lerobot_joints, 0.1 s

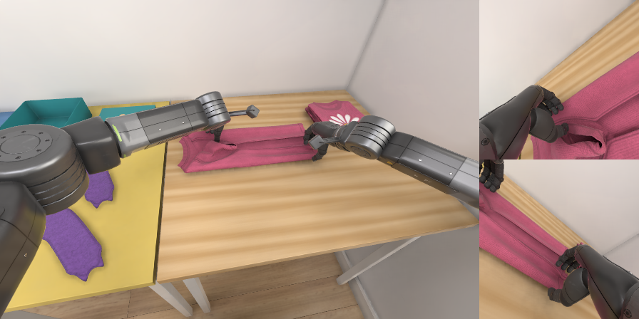R joints 71 68 -66 108 -137 54 -129, 580 -334 31, 21 0 -98, 98 0 21, 47, tips 15 16 124, 21 78 126, 4 78 125, -12 79 122, -28 80 109. L joints 98 1 -100 60 50 -61 73, 694 -50 29, 14 0 -99, -99 0 -14, 27, tips 15 -26 125, 21 -68 125, 4 -68 125, -12 -69 122, -28 -70 109. Torso joints 177. Base. Camera 165 -18 478, 67 -14 -73, -18 -98 3
{"right_j1.pos": 70.6, "right_j2.pos": 67.8, "right_j3.pos": -66.3, "right_j4.pos": 108.5, "right_j5.pos": -137.0, "right_j6.pos": 53.8, "right_j7.pos": -129.3, "right_grip.pos": 48, "right_thumb_x.pos": 14.7, "right_thumb_y.pos": 16.3, "right_thumb_z.pos": 124.4, "right_index_x.pos": 21.2, "right_index_y.pos": 77.6, "right_index_z.pos": 125.5, "right_middle_x.pos": 3.6, "right_middle_y.pos": 77.9, "right_middle_z.pos": 125.2, "right_ring_x.pos": -12.4, "right_ring_y.pos": 78.5, "right_ring_z.pos": 121.8, "right_little_x.pos": -27.9, "right_little_y.pos": 79.7, "right_little_z.pos": 109.2, "left_j1.pos": 98.3, "left_j2.pos": 1.1, "left_j3.pos": -99.7, "left_j4.pos": 59.6, "left_j5.pos": 50.3, "left_j6.pos": -61.4, "left_j7.pos": 73.1, "left_grip.pos": 28, "left_thumb_x.pos": 14.8, "left_thumb_y.pos": -26.1, "left_thumb_z.pos": 124.6, "left_index_x.pos": 21.1, "left_index_y.pos": -68.0, "left_index_z.pos": 125.4, "left_middle_x.pos": 3.9, "left_middle_y.pos": -67.9, "left_middle_z.pos": 125.3, "left_ring_x.pos": -12.4, "left_ring_y.pos": -68.5, "left_ring_z.pos": 121.9, "left_little_x.pos": -27.8, "left_little_y.pos": -70.4, "left_little_z.pos": 109.0, "t1.pos": 177.4, "forward.pos": 0.0, "left.pos": 0.0, "turn_left.pos": 0.0}

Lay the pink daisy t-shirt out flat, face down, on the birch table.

{"right_j1.pos": 71.0, "right_j2.pos": 67.0, "right_j3.pos": -66.3, "right_j4.pos": 107.2, "right_j5.pos": -136.6, "right_j6.pos": 53.8, "right_j7.pos": -130.1, "right_grip.pos": 49, "right_thumb_x.pos": 14.8, "right_thumb_y.pos": 16.0, "right_thumb_z.pos": 124.4, "right_index_x.pos": 21.1, "right_index_y.pos": 77.7, "right_index_z.pos": 125.5, "right_middle_x.pos": 3.7, "right_middle_y.pos": 78.0, "right_middle_z.pos": 125.1, "right_ring_x.pos": -12.3, "right_ring_y.pos": 78.6, "right_ring_z.pos": 121.8, "right_little_x.pos": -27.8, "right_little_y.pos": 79.9, "right_little_z.pos": 109.1, "left_j1.pos": 98.1, "left_j2.pos": 0.3, "left_j3.pos": -99.6, "left_j4.pos": 57.6, "left_j5.pos": 50.1, "left_j6.pos": -60.6, "left_j7.pos": 72.3, "left_grip.pos": 28, "left_thumb_x.pos": 14.9, "left_thumb_y.pos": -25.9, "left_thumb_z.pos": 124.6, "left_index_x.pos": 21.1, "left_index_y.pos": -68.0, "left_index_z.pos": 125.3, "left_middle_x.pos": 4.0, "left_middle_y.pos": -67.9, "left_middle_z.pos": 125.3, "left_ring_x.pos": -12.4, "left_ring_y.pos": -68.3, "left_ring_z.pos": 121.8, "left_little_x.pos": -27.8, "left_little_y.pos": -70.3, "left_little_z.pos": 109.0, "t1.pos": 177.3, "forward.pos": 0.0, "left.pos": -0.1, "turn_left.pos": 0.0}
